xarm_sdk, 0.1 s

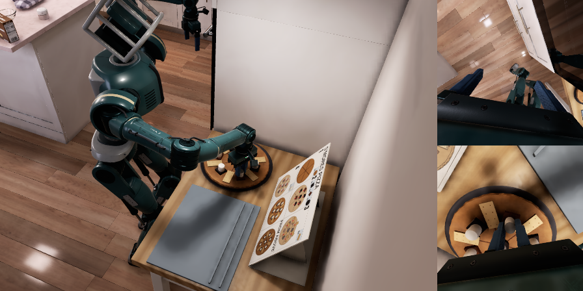R 496 -171 51, -1 1 -100, -74 -68 0, 21. L 221 444 264, 1 0 -100, 52 -85 0, 110. Base. Camera 459 -1181 1176, -4 71 -70, 100 8 3
right.set_servo_cartesian([496.2, -171.4, 50.7, 179.8, 0.6, -47.4])
right.set_gripper_position(164)
left.set_servo_cartesian([220.7, 443.6, 264.4, 179.9, -0.4, 31.6])
left.set_gripper_position(850)
base.move(0.0, 0.0, 0.0)

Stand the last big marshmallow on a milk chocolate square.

right.set_servo_cartesian([495.2, -171.4, 49.1, 179.9, 0.4, -47.4])
right.set_gripper_position(266)
left.set_servo_cartesian([220.5, 443.7, 264.4, 179.9, -0.4, 31.6])
base.move(-0.1, -0.2, 0.0)
